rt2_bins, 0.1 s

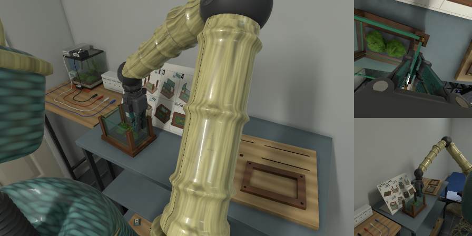R 597 124 109, 0 1 -100, -30 -96 -1, 4. Camera -18 -289 660, 75 30 -59, 34 -94 -5

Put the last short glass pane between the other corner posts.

0 128 128 128 128 129 128 201
